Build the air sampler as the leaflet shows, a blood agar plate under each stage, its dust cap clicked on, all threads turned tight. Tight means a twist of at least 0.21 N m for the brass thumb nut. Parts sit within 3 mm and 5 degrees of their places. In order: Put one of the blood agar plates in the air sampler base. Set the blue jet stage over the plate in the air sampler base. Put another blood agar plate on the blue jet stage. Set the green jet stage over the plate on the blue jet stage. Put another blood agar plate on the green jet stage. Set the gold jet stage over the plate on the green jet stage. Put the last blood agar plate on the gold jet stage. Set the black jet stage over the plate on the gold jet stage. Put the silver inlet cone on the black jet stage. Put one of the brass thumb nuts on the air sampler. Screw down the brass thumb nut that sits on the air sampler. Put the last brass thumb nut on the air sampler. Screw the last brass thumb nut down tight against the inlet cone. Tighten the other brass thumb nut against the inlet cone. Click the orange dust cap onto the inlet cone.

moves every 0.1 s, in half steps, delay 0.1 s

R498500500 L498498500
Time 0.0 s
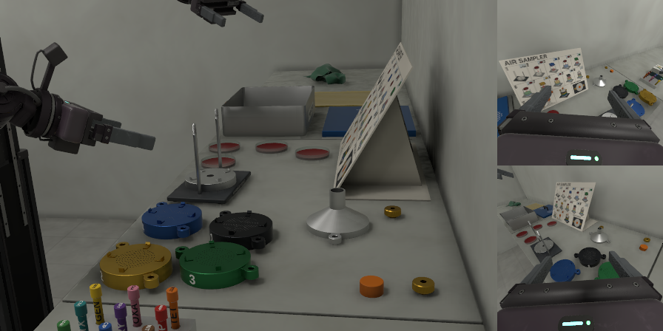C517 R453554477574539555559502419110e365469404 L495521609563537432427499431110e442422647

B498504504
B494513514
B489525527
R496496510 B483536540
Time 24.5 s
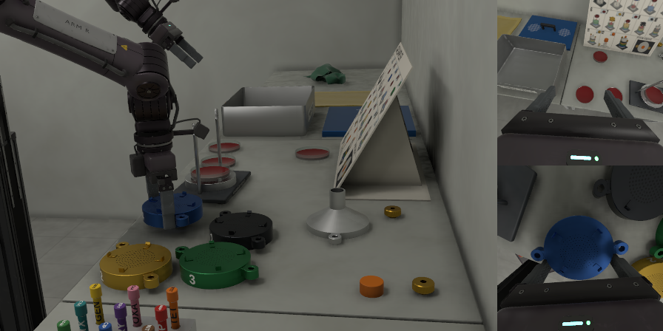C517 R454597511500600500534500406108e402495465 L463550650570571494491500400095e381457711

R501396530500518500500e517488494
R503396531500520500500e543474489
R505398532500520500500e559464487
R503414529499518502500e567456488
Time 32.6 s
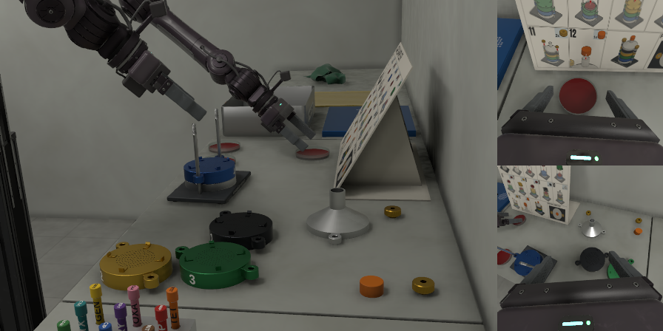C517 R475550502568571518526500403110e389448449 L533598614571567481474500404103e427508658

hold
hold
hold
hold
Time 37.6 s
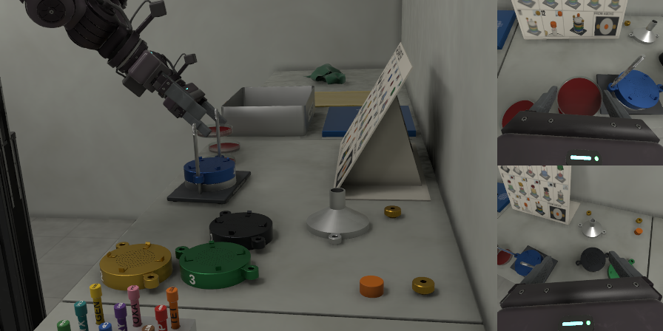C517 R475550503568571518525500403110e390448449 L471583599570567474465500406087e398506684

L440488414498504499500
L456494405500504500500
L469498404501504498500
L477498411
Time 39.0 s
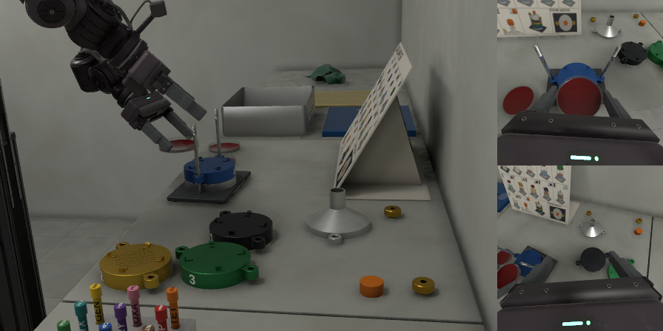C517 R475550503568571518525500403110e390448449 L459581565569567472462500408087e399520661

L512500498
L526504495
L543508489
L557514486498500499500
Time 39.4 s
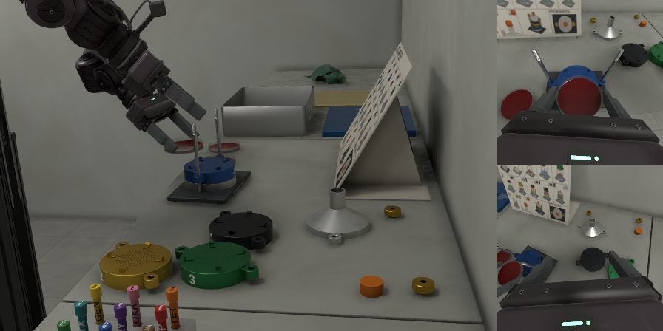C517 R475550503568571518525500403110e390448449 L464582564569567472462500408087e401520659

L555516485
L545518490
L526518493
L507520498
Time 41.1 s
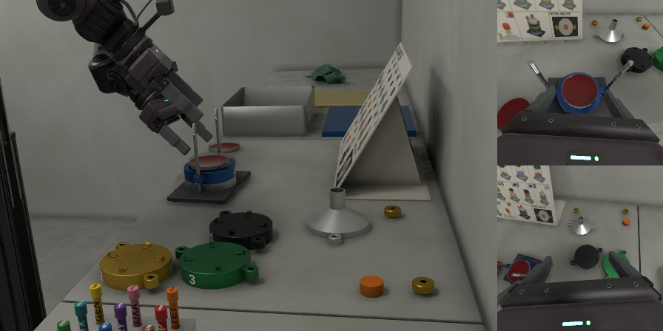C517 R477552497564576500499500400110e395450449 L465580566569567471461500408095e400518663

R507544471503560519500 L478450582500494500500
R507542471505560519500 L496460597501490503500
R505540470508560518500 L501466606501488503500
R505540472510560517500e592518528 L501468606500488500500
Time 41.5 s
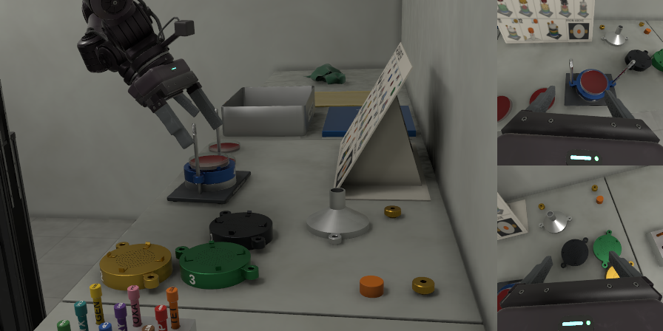C517 R479561490548585477456501410110e413456452 L461569584569568475466499406095e396510680

R500542472513562516500e583518531 L501468606500488500500
R502540473513562516500 L501468606502488501500
R499542476514562514500 L499468605501488503500
R503542477515562510500 L499470605501490503500
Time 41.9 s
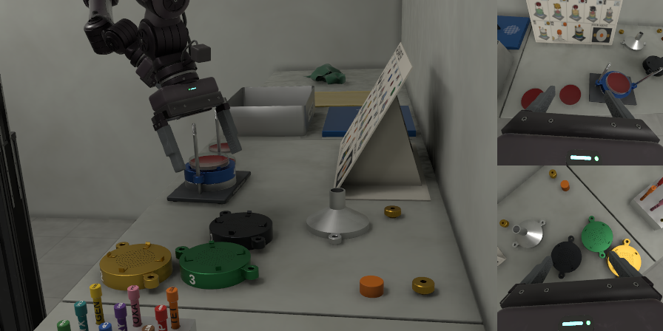C517 R481571484525592469421501439110e428460458 L462563607570569481475500403095e391495696

R502542479518560509500 L501470606502490501500
R504542480519560507500 L502468604500488500500
R506540481519560506500 L500468603499488502500
R508540480518560503500 L500470599499490502500
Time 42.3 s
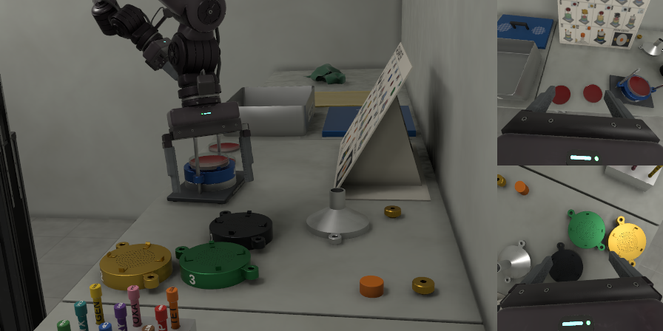C517 R482580479505597475402500481110e433465462 L462556630571569487483499401095e385474707

R510540480520560499500 L498476585501490503500
R509540482520558497500 L499480568502492501500
R509538482517556494500 L498484549500496500500
R509534482516552493500 L498490532500496500500
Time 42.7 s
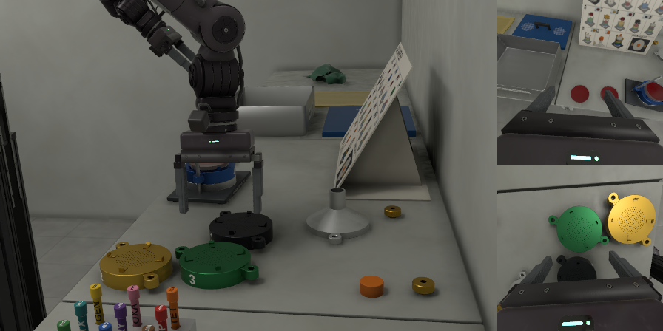C517 R484588475497599487402500521110e434469464 L463551646571570492489500401095e382461711

R508528486513542494500 L499496514
R507522488510534496500e503512508
R506514491506524496500
R504508495504514495500 L497500501
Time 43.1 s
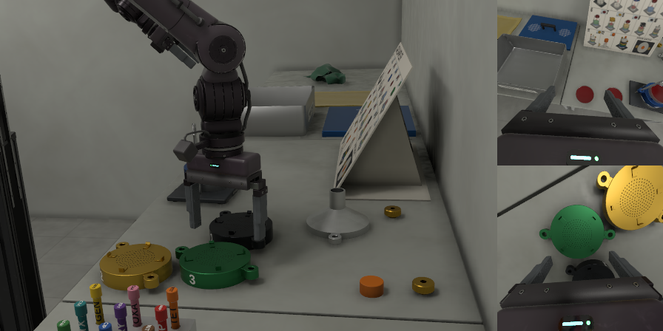C517 R486596472499600499416500554110e434474465 L463550650571571493491500400095e381457711

hold
R498498499500502500500
R497498501
hold
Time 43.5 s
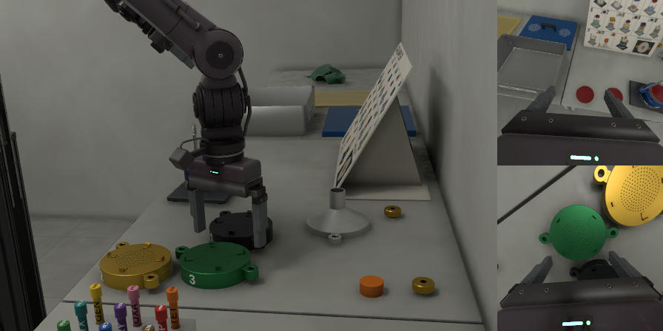C517 R487596471500600500419500558110e434474465 L463550650571571493491500400095e381457711

hold
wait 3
R498498499 L498500499
hold
R498498499 L498498499
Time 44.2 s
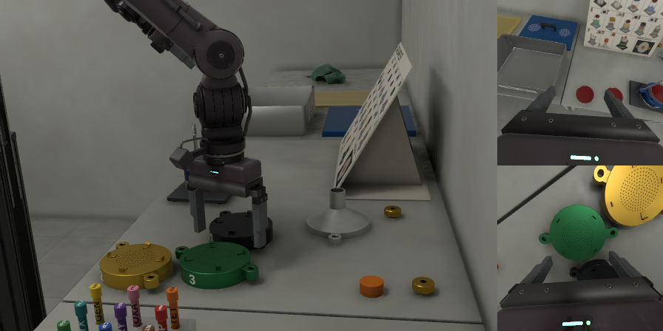C517 R487597471500600500418500558110e434474465 L463550650571571493491500400095e381457711

hold
hold
R493510495
R491522490
R491536490
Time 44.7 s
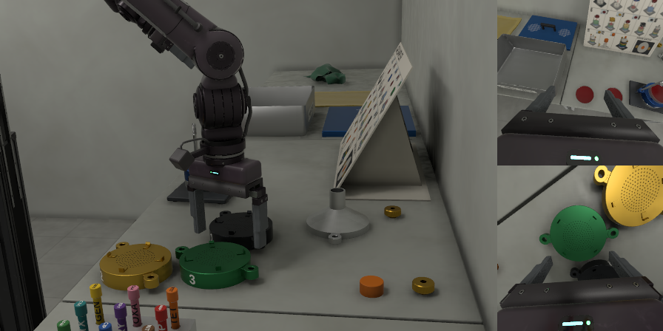C517 R486598470500600500418500558110e434476466 L463550650571571493491500400095e381457711

R493540491501500498500
R491532490
R492516488
R493506495
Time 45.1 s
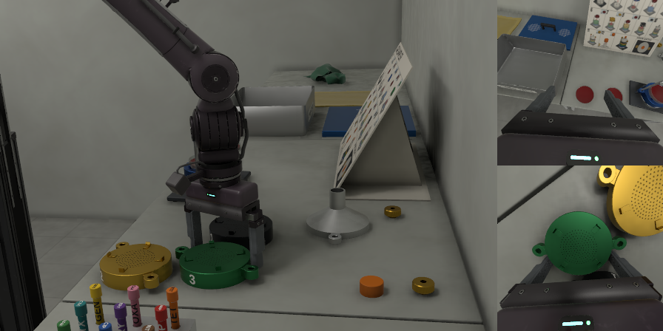C517 R485606468500600500418500558110e435480468 L463550650571571493491500400095e381457711

hold
hold
R498498499500500500485
hold
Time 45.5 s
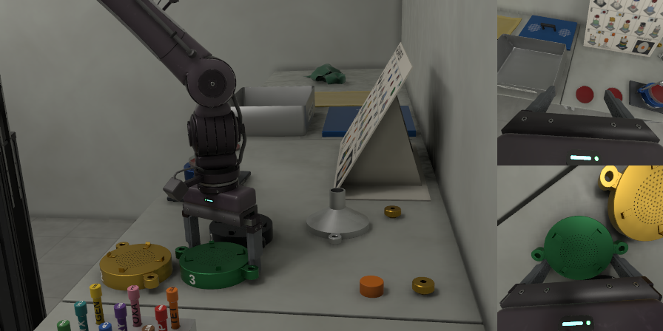C517 R484606468501600500418500558110e435480468 L463550650571571493491500400095e381457711

hold
hold
hold
hold
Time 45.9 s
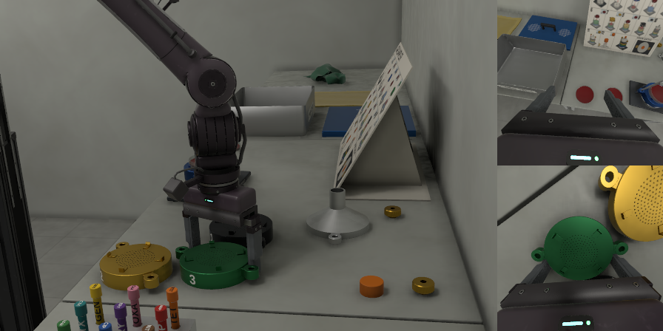C517 R484606467500600500418500558108e435480469 L463550650571571493491500400095e381457711

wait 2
R497482501500504500500
R498462506500508500500
R500436517500516500500
R499418534500524500500 L496500500
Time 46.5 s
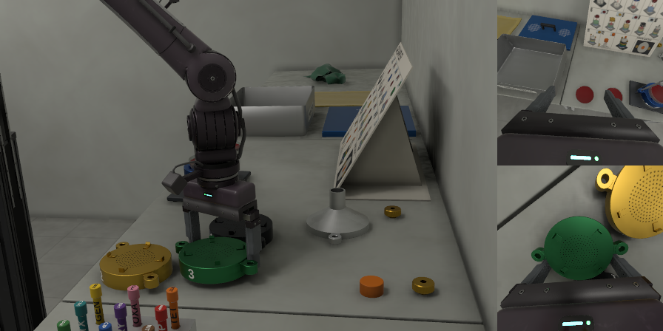C517 R484601468500600500421500561108e432475464 L463550650571571493491500400095e381457711

R498414553500530500500
R499420573500532500500e493466484
R500434588500532500500
R499448594500530500500
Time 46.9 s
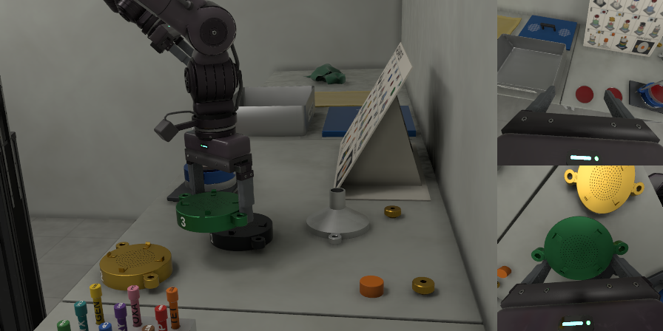C517 R485584481501600500437500578108e429468460 L462550650571571493491500400095e381457711

R499454601500530500500
R499456601500530500500
R499456601500530500500
R499458601502532501500
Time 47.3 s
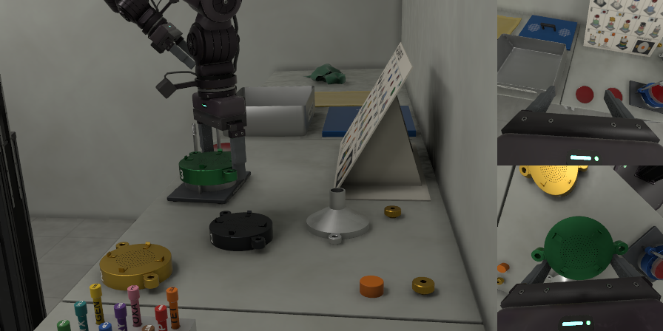C517 R485574503502600500457501590108e433469463 L463550650571571493491500400095e381457711

R499458601502532501500
R499458601500530500500e548508541
R499456601500530500500e554502547
R499456601500530500500e560492554
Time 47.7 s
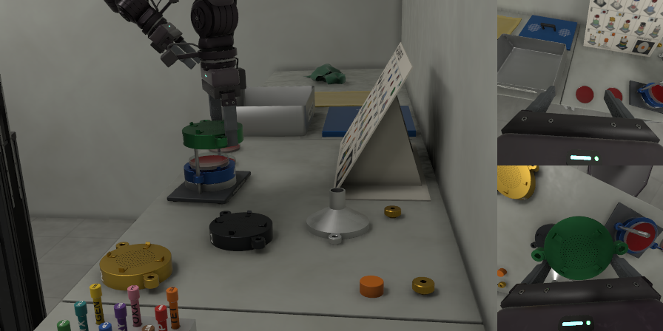C517 R485565525502600500479500598108e443471471 L463550650571571493491500400095e381457711

R499458601500532500500e566478563
R500462599500534500500e567468570
R497476594500534500500e561468574
R497492583500534500500e547486570
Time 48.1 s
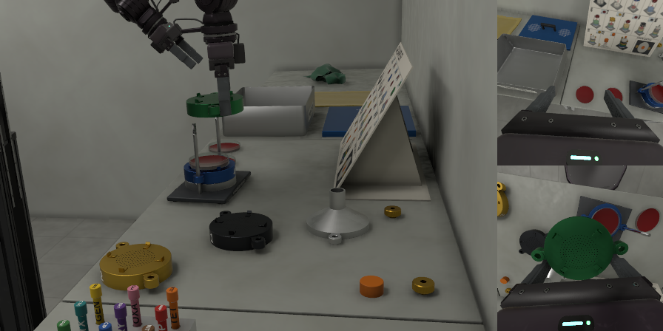C517 R485557547502600499503501600108e457466486 L463550650571571493491500400095e381457711

R498512559502530501500e526512553
R496526537502526501500e513522537
R498528516502518501500e506518524
R499522502500510500500
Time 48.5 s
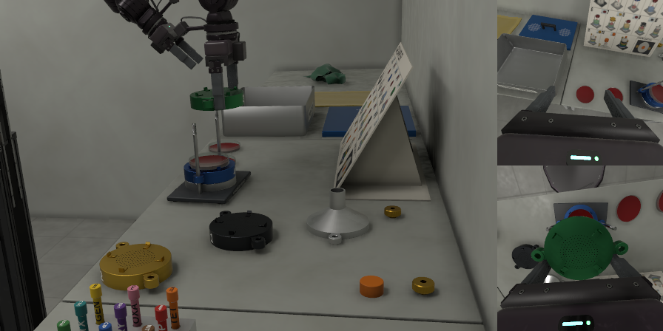C517 R485561559501600499525501597108e461468494 L463550651571571493491500400095e381457711

R499512497
hold
hold
hold
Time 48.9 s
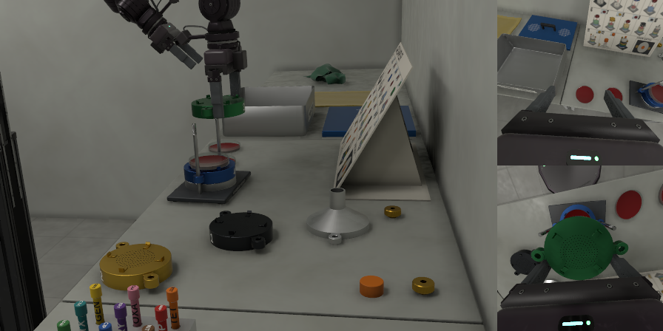C517 R485564559501600499527501596108e461469495 L463550650571571493491500400095e381457711

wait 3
R497498497
R498498495
hold
hold
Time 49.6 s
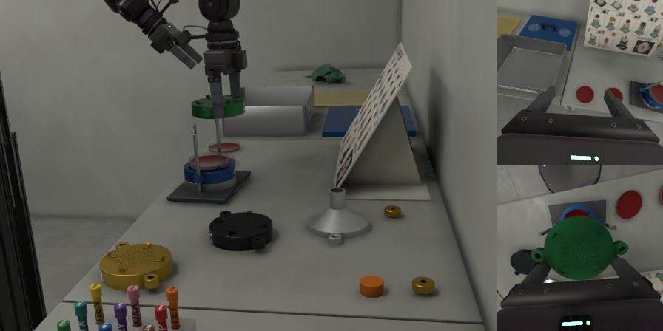C517 R485564559501600499527501596108e460469495 L463550650571571493491500400095e381457711

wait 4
R487498501502502501500
R473502504e491520494
R465504506503502499500e482542491
R466508504e477550493
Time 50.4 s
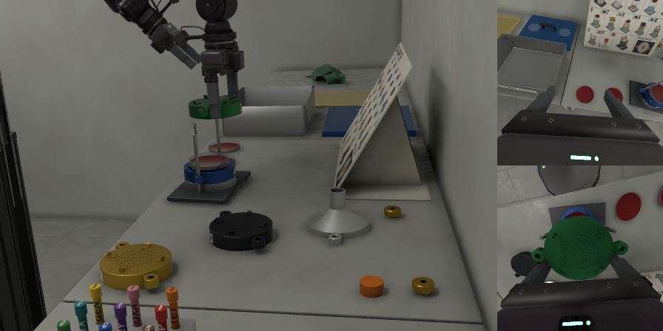C517 R482565560501600500528500596108e458474493 L463550650571571493491500400095e381457711

R478512502e484536498
R490516498
R498516499
R500514500
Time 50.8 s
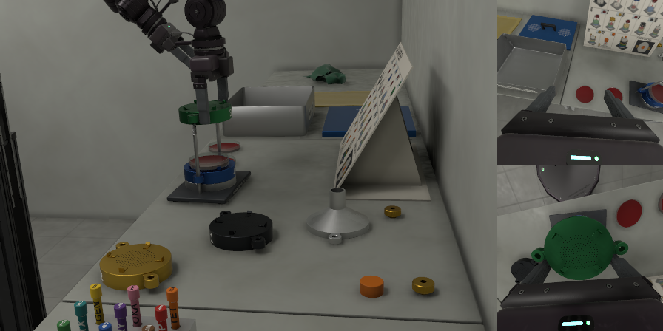C517 R478568560502600500528499596108e456479493 L463550650571571493491500400095e381457711

R498522499
R498532499
R499544497
R499554497
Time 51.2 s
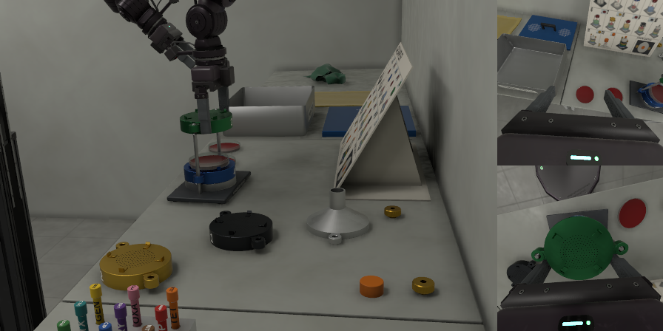C517 R478573561502600500528500596108e455481494 L463550650571571493491500400095e381457711

R496562499
R498556499
R498546499
R496534499
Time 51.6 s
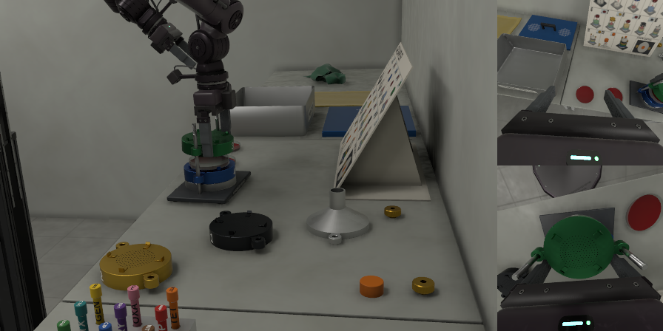C517 R479587561501600500528500596108e453488497 L463550650571571493491500400095e381457711

R498522499
R498516499501500498510
R498512499
Re502498501
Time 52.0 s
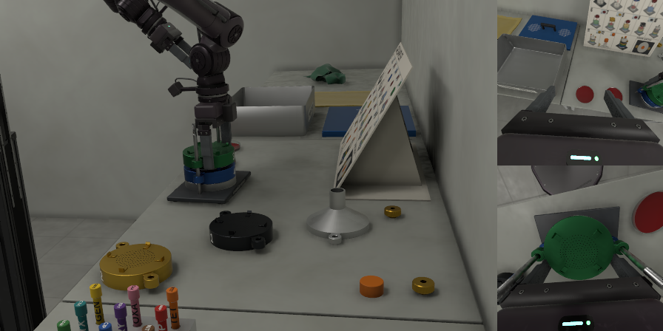C517 R479591561502600499528500596108e453489499 L462550650571570493491500400095e381457711

hold
hold
hold
hold
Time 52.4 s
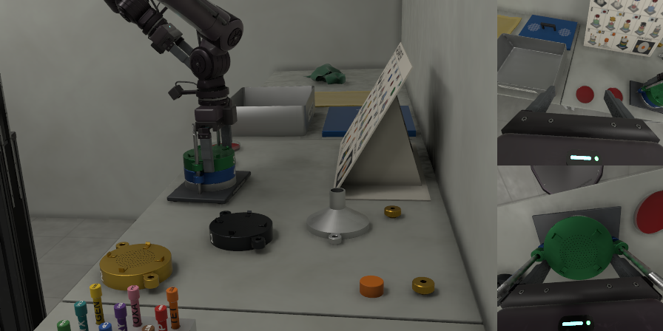C517 R479593561502600499528500596110e453489499 L463550650571571493491500400095e381457711

hold
hold
hold
hold
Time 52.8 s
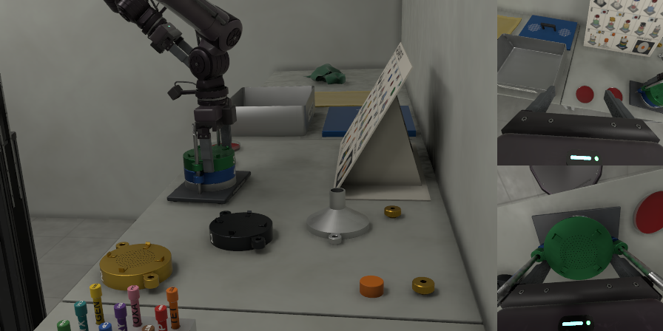C517 R478592561502600500528499596110e453489498 L462550650571571493491500400095e381457711

R511488494 L504500484500504500500
R524474488 L505504470500510500500
R537450482501492503500 L510524452501518503500
R541430478500482504500 L515546439501524503508
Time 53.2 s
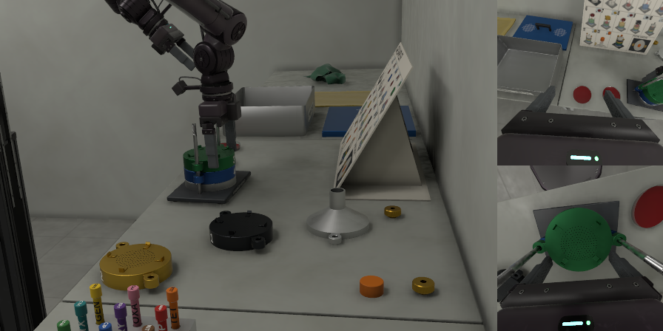C517 R483587559502600501526499597110e454486497 L464553645569571488483500401095e383462710

R525432475501464509500 L518564434501528503500
R504446474502448512500 L514574432501530503500
R491454473499440513500 L512578432499532502500
R487456473499438513500e521454502 L511578433499532502500
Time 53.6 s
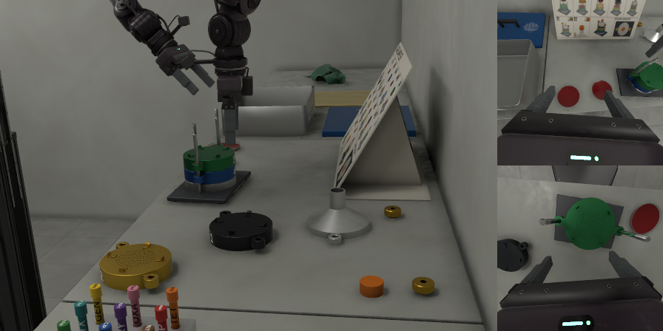C517 R486574553494600500491499600110e457478494 L468569630564572473462500408103e389479706

R486458475497438514500e530434512 L513576434502530501500e542564465
R491460473495440513500e532426521 L512576436502530501500
R497462471493440512500e526434526 L514576439501530503500
R502464468493440512500e525432534 L512572442501528503500
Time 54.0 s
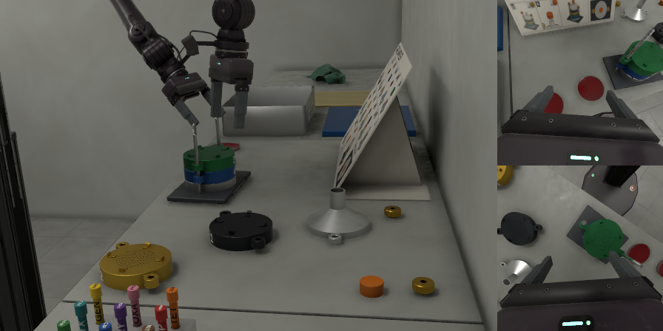C517 R485565548486599492447499585110e463463496 L472586616555573460441500419103e398492697

R509468467491440512500e522430541 L509560450502524501500
R515470461490440509500e517442539 L505548459502520501500
R520472461489440506500 L503532471502514501500
R524474462489438506500 L500518483500508500500
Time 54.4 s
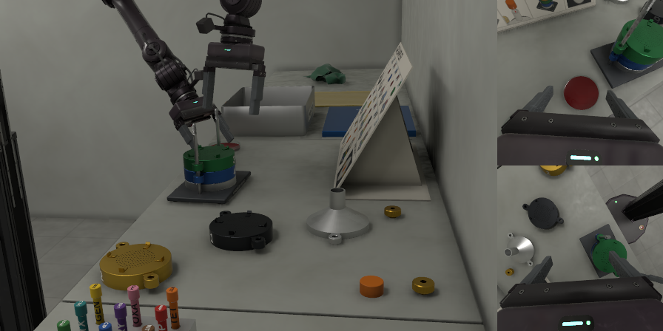C517 R488559540486597478415499553110e466450503 L474597607548574453430500429103e404499689

R526474463487438506500 L501508492
R526472463488440504500
R526472463487440501500
R526474463485438500500 L498498499
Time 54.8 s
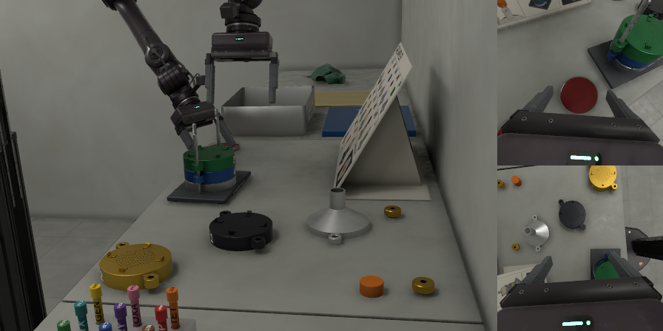C517 R495553532496593465400499509110e467444506 L474599606547574452429500430103e405500688

R524476462486438499500
R521476463488440497500
R518478464489440496500
R514480465488438493500
